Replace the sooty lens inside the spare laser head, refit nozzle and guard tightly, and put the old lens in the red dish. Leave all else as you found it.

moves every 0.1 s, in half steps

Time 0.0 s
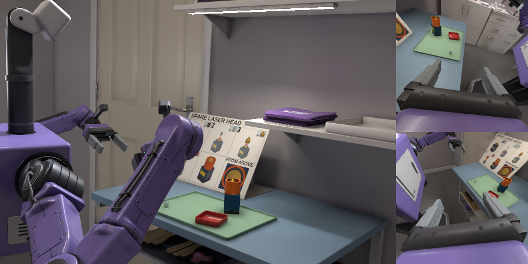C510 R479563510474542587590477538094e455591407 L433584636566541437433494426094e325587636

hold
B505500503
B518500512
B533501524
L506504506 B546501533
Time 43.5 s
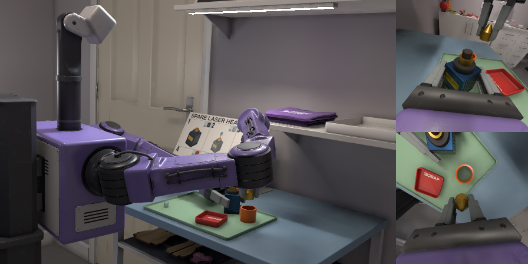C510 R545604571500600501599500512031e533559491 L539616601566520428426500433070e425575654

R532562377499526502500
R530574386497526500500
R525582400497526500500
R517582428498522499500
R512574457500516500500
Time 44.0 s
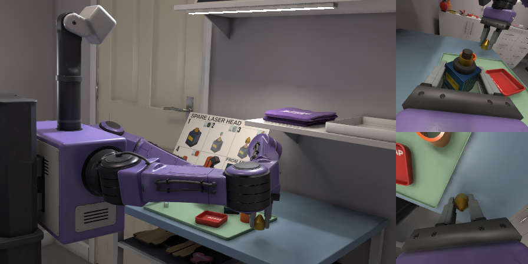C510 R550619551500600500600500494031e529566471 L539616601566520428426500433070e425575654

R505556479
R501538491e497518490
hold
R500510500
hold
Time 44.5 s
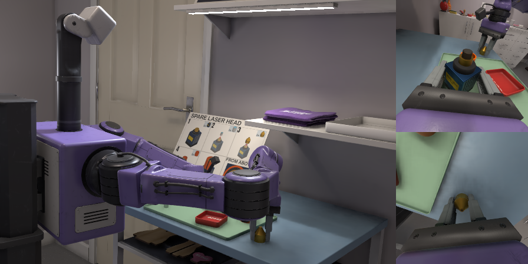C510 R551625549500600500600500492031e528569468 L539616601566520428426500433070e425576654

hold
hold
R500500500500500500510
R500500500500500500509
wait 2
R500498500
hold
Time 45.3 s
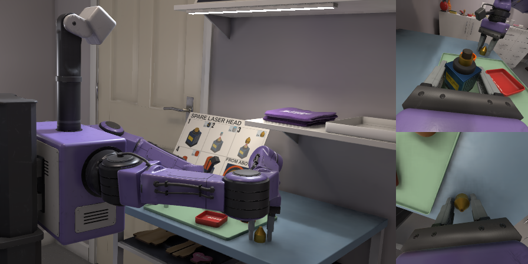C510 R551625549500600500600500492040e528569468 L539616601566520428426500433070e425576654

R499478502
R499448504503502500500
R495418521510504497500
R488402548517508493500
R480400579526512492500
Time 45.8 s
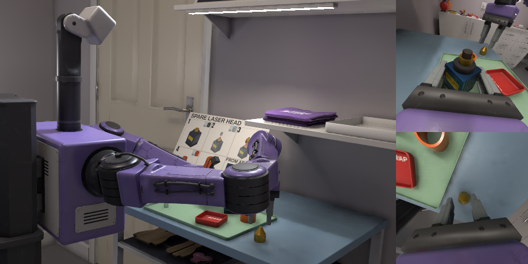C510 R550613554502600506599498489040e528566469 L539616601566520428426500433070e425576654

R474410605530516492500e514476542
R469422621533516492500e517482554
R466434629533516492500
R465442635535516493500
R464450639535516493500
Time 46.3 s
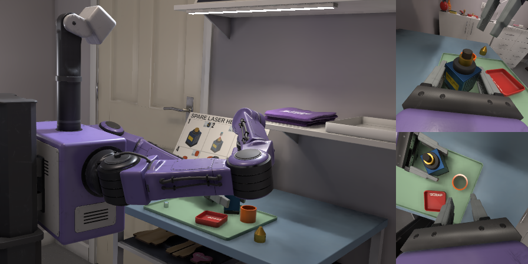C510 R544599576509596525598496478040e531561480 L539616601566520428426500433070e425575654

R463458641536516494500
R461468642536514494500e510494581
R465486630534512495500e508504575
R471506605527510497500e507516559
R481518570520506497500e504516540
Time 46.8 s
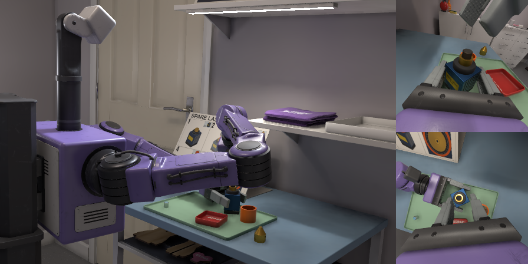C510 R537594604516588546595499468040e533559495 L539616601566520428426500433070e425575654

R490516537
hold
hold
hold
hold
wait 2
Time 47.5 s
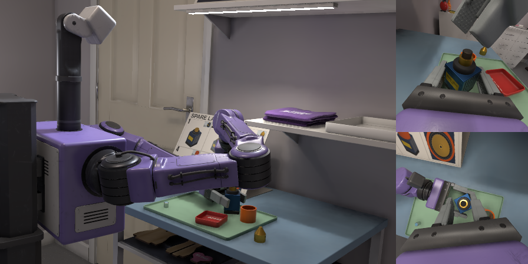C510 R536595607517586549594500467040e533561498 L539616601566520428426500433070e425575654

R500514500500502500490
R500528500
R501538498
R501536498
R500526497
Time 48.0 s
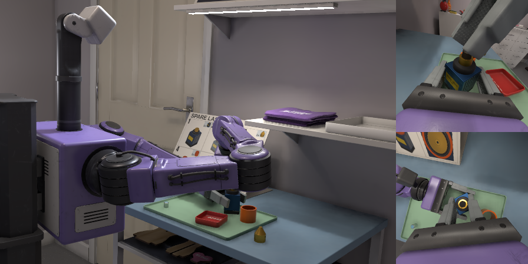C510 R536601607518586548594500466030e534562497 L539616601566520428426500433070e425575654

R498514499
hold
hold
hold
R500500500499500502482
hold
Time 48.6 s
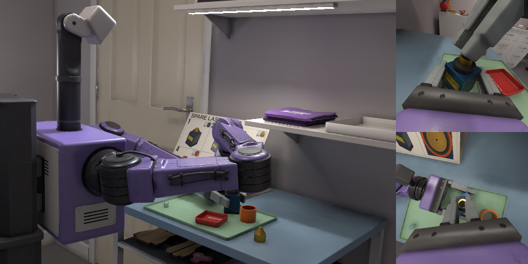C510 R536602607517586548594500466015e534563497 L539616601566520428426500433070e425575654

hold
hold
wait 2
R500480500
R496464495
R482458474502492501500
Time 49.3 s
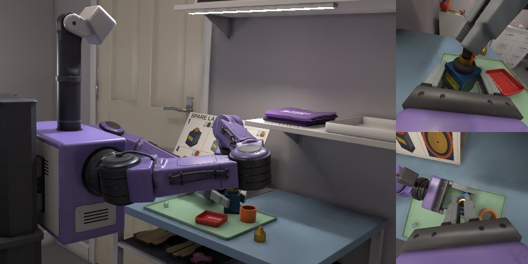C510 R536599607517586548594500466015e533562497 L539616601566520428426500433070e425575654

R463470446500484500500e498500444
R444496417500474500500e495516418
R432522399500468500500e489526399
R426548395500464500500e482532388
R428566399500464500500e476536394
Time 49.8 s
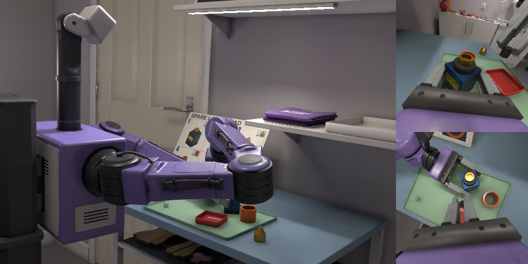C510 R524601590508586551599500485015e532564482 L539616601566520428426500433070e425575654

R440580420499466502500e477542412
R457582444499472502500
R476562468
R489536485
hold
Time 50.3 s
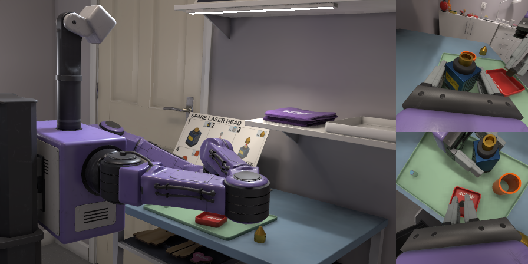C510 R517613581500586552600500499015e528570469 L539616601566520428426500433070e425575654

hold
hold
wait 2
R499516504
R500530507500498500500
R501538506
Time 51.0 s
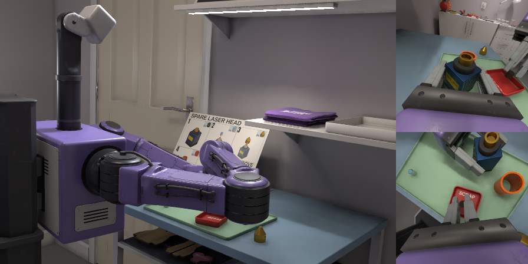C510 R517615581500586551600500500015e529571470 L539616601566520428426500433070e425575654

R500534503
R502524501
R500518500
R500512500
hold
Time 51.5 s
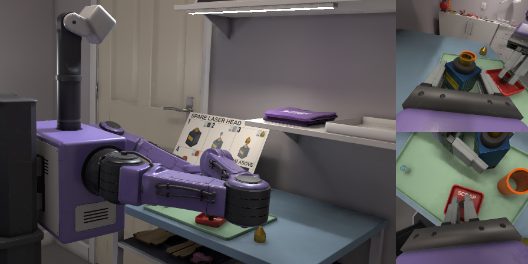C510 R517621581500586551600500500015e529573470 L539616601566520428426500433070e425575654

hold
hold
R500500500500500500515
hold
R500498500
